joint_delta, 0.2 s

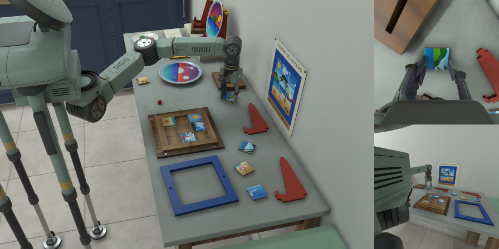R joints -49 98 86 73 83 96 117, 825 130 23, 0 0 -100, 63 -78 0, 51. Torso joints 591. Base. Camera 360 -1109 959, 16 75 -64, 98 -22 0

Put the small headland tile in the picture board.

R501505497497497504498491 B500500500
